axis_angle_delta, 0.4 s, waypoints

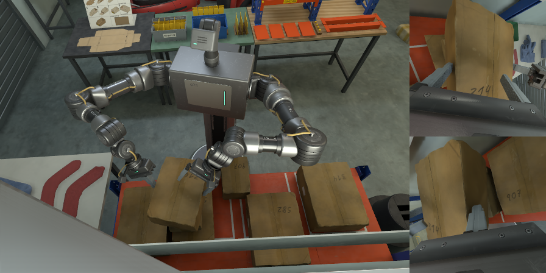R 566 -133 361, 24 50 -83, 19 -87 -46, 0. L 543 36 397, 37 -49 -79, -15 -87 47, 110. Base. Camera 866 224 1318, -51 -18 -84, -25 97 -6

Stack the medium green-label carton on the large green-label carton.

right position: -0.2 0.8 0.4; rotation: 0.84 0.01 0.54 1.9
left position: -0.2 -0.9 0.6; rotation: -0.87 -0.28 -0.40 2.6
base: 0.1 0.0 2.8
